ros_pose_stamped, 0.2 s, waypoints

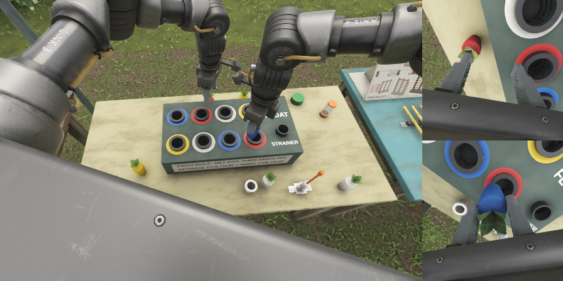R 478 0 206, 0 0 -100, 98 -22 0, 37. L 611 185 148, 0 0 -100, -100 7 0, 57. Base. Camera 113 20 722, 46 15 -87, 31 -95 0
right_pose: {position: {x: 0.4783, y: -0.0004, z: 0.2060}, orientation: {x: 0.780, y: 0.626, z: 0.000, w: 0.001}}
right_gripper: {position: 0.0369}
left_pose: {position: {x: 0.6109, y: 0.1852, z: 0.1476}, orientation: {x: 0.683, y: -0.730, z: -0.001, w: 0.002}}
left_gripper: {position: 0.0566}
base: {forward: 0.0000, left: 0.0000, turn_left: 0.000}

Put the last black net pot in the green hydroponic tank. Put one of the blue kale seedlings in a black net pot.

right_pose: {position: {x: 0.4658, y: 0.0428, z: 0.2023}, orientation: {x: 0.780, y: 0.626, z: 0.002, w: -0.002}}
right_gripper: {position: 0.0343}
left_pose: {position: {x: 0.6181, y: 0.1984, z: 0.1468}, orientation: {x: 0.687, y: -0.727, z: -0.001, w: 0.002}}
left_gripper: {position: 0.0536}
base: {forward: -0.0001, left: 0.0000, turn_left: 0.000}
